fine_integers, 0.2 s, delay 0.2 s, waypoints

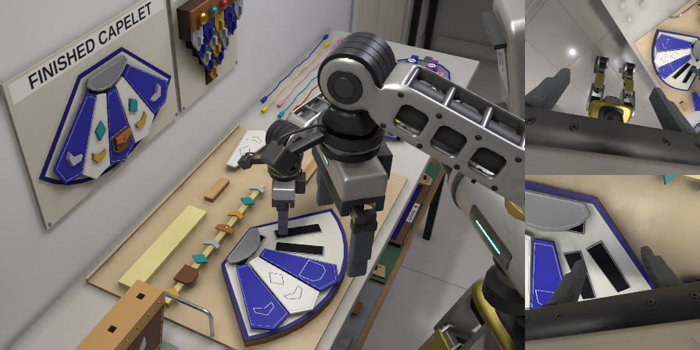R 340 -373 887, -1 0 -100, -27 -96 0, 76. L 392 95 1299, 0 0 -100, 0 -100 0, 110. Base. Camera 587 583 1800, -16 -76 -63, -98 21 0
34001,-37326,88662,-31103,4277,97,7560,39231,9489,129943,31409,11,13,11000,0,0,0

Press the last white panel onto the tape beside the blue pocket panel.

34655,-49424,88751,-31268,-2525,168,7560,39293,9392,129936,31413,11,11,11000,3,7,1
